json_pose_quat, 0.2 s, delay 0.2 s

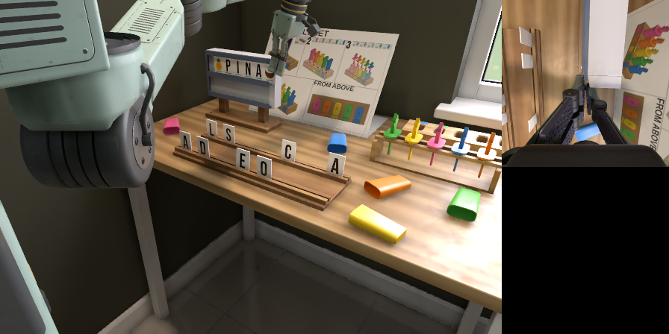R 818 314 193, -7 25 -97, 97 25 -1, 2. Camera 123 -398 426, 56 68 -48, 76 -65 -2
{"arm": {"position": [0.818, 0.314, 0.193], "rotation": [0.105, -0.609, -0.783, -0.078], "gripper": 0.002}}

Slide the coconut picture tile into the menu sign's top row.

{"arm": {"position": [0.817, 0.315, 0.193], "gripper": 0.043}}
